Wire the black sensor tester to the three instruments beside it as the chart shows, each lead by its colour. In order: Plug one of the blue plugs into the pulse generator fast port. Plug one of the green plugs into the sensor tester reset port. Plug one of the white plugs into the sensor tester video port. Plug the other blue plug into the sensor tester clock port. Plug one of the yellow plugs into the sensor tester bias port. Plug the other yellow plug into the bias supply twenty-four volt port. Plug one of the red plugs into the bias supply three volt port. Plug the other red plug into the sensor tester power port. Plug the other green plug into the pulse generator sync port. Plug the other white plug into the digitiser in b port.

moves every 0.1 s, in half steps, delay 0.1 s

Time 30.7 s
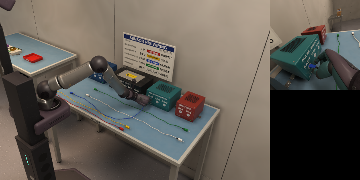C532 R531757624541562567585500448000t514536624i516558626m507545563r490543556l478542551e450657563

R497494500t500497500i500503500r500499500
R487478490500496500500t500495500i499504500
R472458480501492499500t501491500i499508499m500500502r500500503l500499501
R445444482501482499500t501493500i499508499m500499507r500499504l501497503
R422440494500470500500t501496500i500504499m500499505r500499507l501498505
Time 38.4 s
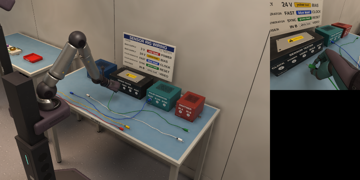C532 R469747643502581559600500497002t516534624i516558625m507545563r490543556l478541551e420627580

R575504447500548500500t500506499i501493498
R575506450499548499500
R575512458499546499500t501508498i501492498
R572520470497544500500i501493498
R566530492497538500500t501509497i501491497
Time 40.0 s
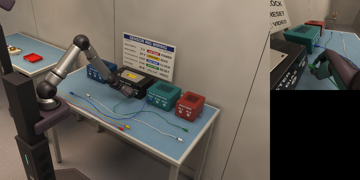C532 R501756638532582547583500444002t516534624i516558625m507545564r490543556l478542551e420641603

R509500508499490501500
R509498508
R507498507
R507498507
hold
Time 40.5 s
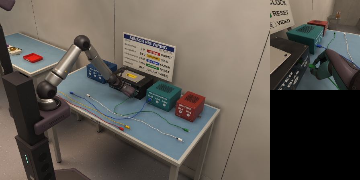C532 R502756640529583548585500448002t516534624i516558625m507545564r490543556l478542551e421641603

hold
hold
R501498504500496500500t500508498i501491497l500499501
R501498507500494500500t501513496i502486495
R503498511500492500500t501515495i503484494
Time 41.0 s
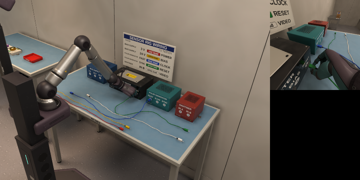C532 R503756641529583548586500449002t516534624i516558625m507545564r490543556l478542551e421642603

R503500511500492500500t502517494i503482493
R504500516t502521492i504479491m500500499l500501499
R503500517t503524490i505475488
R503500520t504527488i506472486
R503498520t505530486i507469483
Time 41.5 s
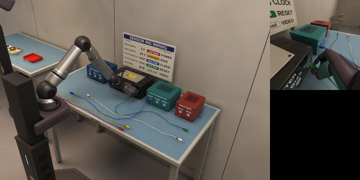C532 R504756642527583548588500452001t515535623i516558625m507545563r490543556l478542551e421642603

R503498523t505532484i507466481
R503498525503498500500i507466480
hold
Rt505532484
hold
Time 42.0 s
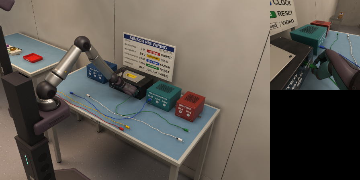C532 R504756643527583548587500451000t514536623i516558625m507545563r490543556l478542551e421643604

hold
R502500524
R500500525
R499500530
hold
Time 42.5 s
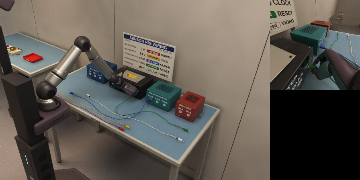C532 R504756643527583548587500451000t513537623i516558625m507545563r490543556l478542551e421643604

hold
hold
R497502528
R496502530
hold
R496502527
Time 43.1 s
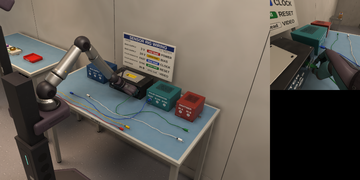C532 R504755644528583548587500451000t512537623i516559625m507545563r490543556l478542551e421643605

R493500524
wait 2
R494500517
R496500510
R497500503
R496498499
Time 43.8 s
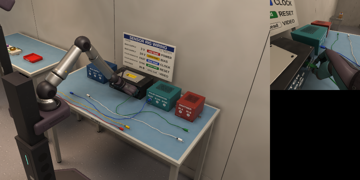C532 R505756644528583549587500451000t513537623i516559625m507545563r490543556l478542551e421643605

R496498499
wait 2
R496498501
hold
Rt503525489i505472487
R497498503t501509497i502490497
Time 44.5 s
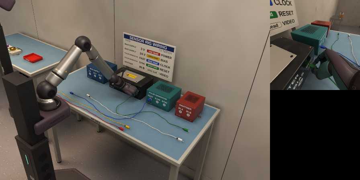C532 R505756644527583549588500452000t514537623i516559625m507545563r490543556l478542551e422643604

Rt500499500i500501500
Rt500497500i500503500
R497496500500498500500t500495500i499504500
R490478490500496500500t501491500i499506499m500499505r500498503l501498503
R479458479500494500500t501493501i499506499m500499504r500499503l501497505
R455444472500484500500i500503500m500499508r500498507l500499503
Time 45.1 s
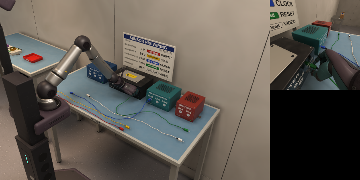C532 R504754644526583550588500453010t514529623i515565625m507544565r490542558l478541552e421642603

R435444472500472500500m500500504l500499505
R421458478500462500500i500499500m499501504r500500504
R418474486500456500500m499500502r500500502l501499504
R418488495501454501500m500500502r500500502l501500502
R418494501501454501500m500500502
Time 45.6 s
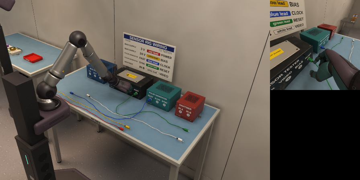C532 R489745640514583554597500475014t515527624i515567625m506544571r490541564l478539559e418630588

R419498502501454501500m500500502
R418498503500454500500m500500502
R419498502500454500500
R419498502500454500500
R418500501501454501500
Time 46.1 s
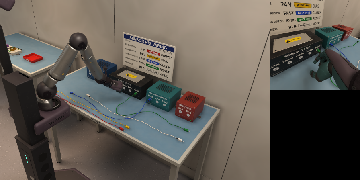C532 R470745641495583555600500509014t515527624i515567625m506543574r490541565l479539559e422627572

R419500502501454501500r500499501
R419500502501454501500
R419498502503454500500
R418498503503454500500
R418500503501456501500
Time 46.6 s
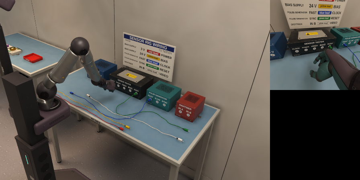C532 R454745641478583552592500539014t515527624i515567625m506543574r490540566l479539559e427628558

R417504505501456501500
R415510506501456501500
R415518506501456501500
R418524509500458500500
R425534510500464500500
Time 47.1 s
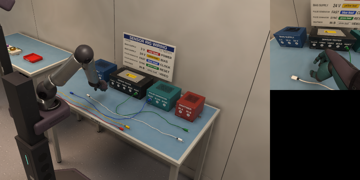C532 R436746642462582542575500567014t515527624i515567625m506543574r490540566l479539559e434635548

R435542512500472500500
R451544510501480501500
R468540507
R482526504
hold
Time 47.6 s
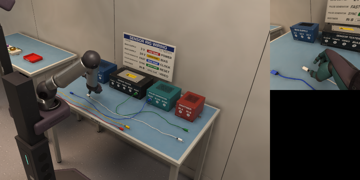C532 R422755645454582534559500580014t515527624i515567625m506543574r490540566l479539559e443644551

R497502500
hold
hold
R486512509500496500500
R472526520500494500500
R463540526500492500500
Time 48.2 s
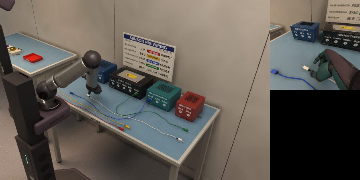C532 R421757645454582534559500581014t515527624i515567625m506543574r490540566l479539559e444645554

R466544523500494500500
R475540514
R484532507
R493520504
hold
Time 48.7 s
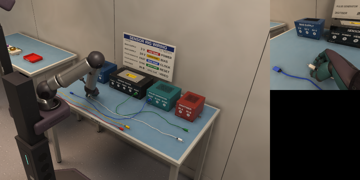C532 R415765650452582532556500583014t515527624i515567625m506543574r490540566l479539559e447651566

hold
hold
Rt500504500i500496500
hold
hold
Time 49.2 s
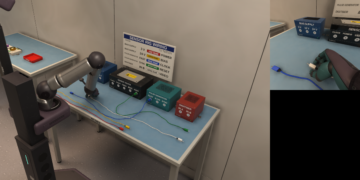C532 R415767650452582532556500583013t515527624i515567625m506543574r490540566l479539559e447652567

Rt499504500i500496500
Ri500496500
Rt499504500i500496500
Rt499504500i500496500
Rt499504500i500496500
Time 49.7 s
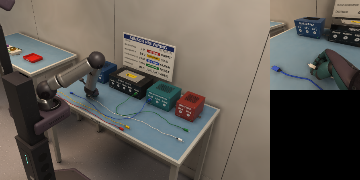C532 R415767650452582532556500583004t516533624i516560625m506544574r490540566l479539559e447652567

Rt499501500i500499500
Rt500507498i501494498m500500499r500501499
Rt500513495i502488495m500500497r500500497l500500497
Rt500512496i502489496l501500497
R499488499t500506498i501494498m500500497r500500497
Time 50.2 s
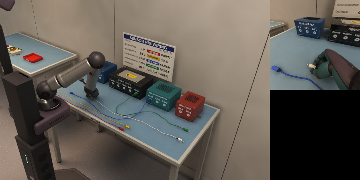C532 R415767650452582532556500583001t516535624i516558625m506544572r490540565l479539558e447652567

R501468499m500500497r500500497l501501498
R506444497500508500500m500500497r500500497l500500498
R516424496500520500500m500500497r500500497l500500498
R524422493500534500500m500500497r500500497l500500498
R532434493500542500500
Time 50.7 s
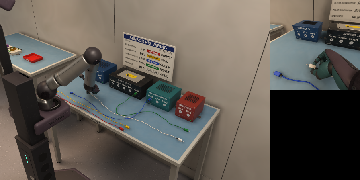C532 R417757650455582535561500579002t515534624i516558625m507544568r490540560l479539554e442645564

R537454491500546500500m500500497r500501498l500501498
R538468493500546500500
R541478493500546497500
R542484491499546499500m500501499r500501499l500501499
R547486493500548500500
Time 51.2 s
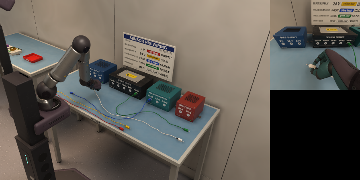C532 R426748649469582548584500554002t515534624i516558625m507544565r490541558l479541552e427630568

R549488493500548500500t501507498m500501499r499501499
R551492491500548500500r499501499
R554494491499546499500
R557496491499546499500r500501499e479496530
R559496491499546499500t501508498i501492498
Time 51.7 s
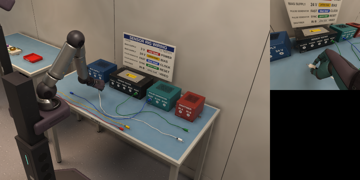C532 R436747648486582555597501525002t515535624i516558625m507545564r490542557l478541551e418625576

R562498491500548500500i501493498
R562500491500548500500t502506498i501494498
R564502492500548500500
R565502494499548499500t501506498
R566504495499548499500
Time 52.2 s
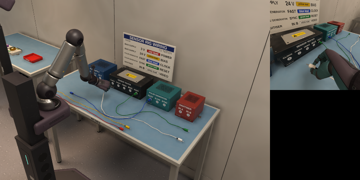C532 R452747646508582556599501486002t516534624i516558625m507545564r490542556l478541551e415626583

R568506497500548500500
R566512501500546500500
R567520509500546500500
R560530522497538500500
R553538538497528500500
